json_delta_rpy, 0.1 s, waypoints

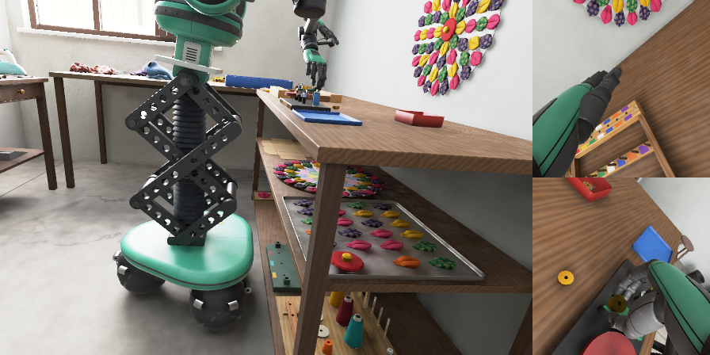R 429 87 881, 0 0 -100, 22 -97 0, 23, tips 15 28 124, 24 66 125, 7 67 125, -10 40 63, -21 39 56. L 471 394 1053, 0 0 -100, -100 0 0, 29, tips 56 -104 74, 27 -143 97, 5 -153 102, -18 -145 97, -39 -121 88. Base. Camera 145 -1160 916, 10 94 -31, 99 -7 9

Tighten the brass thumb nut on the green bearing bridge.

{"right": {"position": {"x": 1.1, "y": -0.5, "z": 0.7}, "rotation": {"roll": 0.4, "pitch": -0.3, "yaw": 40.5}, "grip": 0.25, "thumb": {"thumb_x": 0.0, "thumb_y": -0.5, "thumb_z": 0.1}, "index": {"index_x": 0.0, "index_y": 1.1, "index_z": 0.0}, "middle": {"middle_x": 0.0, "middle_y": 0.7, "middle_z": 0.1}, "ring": {"ring_x": -0.1, "ring_y": 0.2, "ring_z": 0.0}, "little": {"little_x": 0.3, "little_y": 0.3, "little_z": -0.9}}, "left": {"position": {"x": -1.0, "y": -0.8, "z": 0.1}, "rotation": {"roll": -0.1, "pitch": 0.4, "yaw": 0.1}, "grip": 0.32, "thumb": {"thumb_x": -0.2, "thumb_y": -0.2, "thumb_z": -0.1}, "index": {"index_x": 0.5, "index_y": -0.6, "index_z": -0.5}, "middle": {"middle_x": 0.3, "middle_y": 0.3, "middle_z": 0.5}, "ring": {"ring_x": -0.1, "ring_y": -0.1, "ring_z": -0.1}, "little": {"little_x": -0.4, "little_y": -2.3, "little_z": -3.0}}, "base": {"forward": 0.5, "left": 0.1, "turn_left": 0.0}}
